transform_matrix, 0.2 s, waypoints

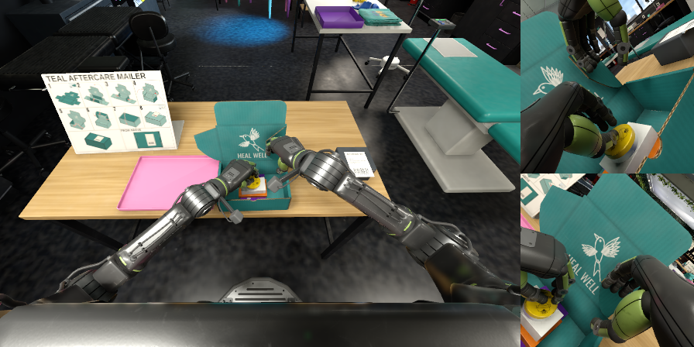R 479 -44 961, 34 16 -93, 83 41 37, 46, tips 15 17 124, 21 77 126, 4 78 125, -12 78 122, -28 80 109. L 469 25 884, 43 -34 -84, -66 51 -55, 4, tips 16 -37 124, 21 -56 125, 4 -57 125, -13 -57 122, -28 -59 110. Base. Head 0 54. Camera 95 2 1430, 58 0 -81, 0 -100 0
right matrix: -0.438 0.834 0.336 0.479 0.899 0.409 0.156 -0.044 -0.008 0.370 -0.929 0.961; gripper: 0.046; thumb: 0.015 0.017 0.124; index: 0.021 0.077 0.126; middle: 0.004 0.078 0.125; ring: -0.012 0.078 0.122; little: -0.028 0.080 0.109
left matrix: -0.612 -0.664 0.430 0.469 -0.791 0.509 -0.340 0.025 0.007 -0.548 -0.836 0.884; gripper: 0.004; thumb: 0.016 -0.037 0.124; index: 0.021 -0.056 0.125; middle: 0.004 -0.057 0.125; ring: -0.013 -0.057 0.122; little: -0.028 -0.059 0.110
base: 0.000 0.000 0.000
head: -0.001 0.948

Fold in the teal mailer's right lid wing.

right matrix: -0.454 0.828 0.329 0.447 0.891 0.425 0.160 -0.088 -0.008 0.366 -0.931 0.965; gripper: 0.047; index: 0.022 0.078 0.126; middle: 0.004 0.079 0.125; ring: -0.012 0.077 0.122; little: -0.027 0.080 0.109
left matrix: -0.611 -0.670 0.422 0.468 -0.792 0.512 -0.332 0.025 0.006 -0.537 -0.843 0.877; gripper: 0.018; thumb: 0.016 -0.025 0.126; index: 0.021 -0.057 0.126; middle: 0.004 -0.056 0.125
head: 0.000 0.948
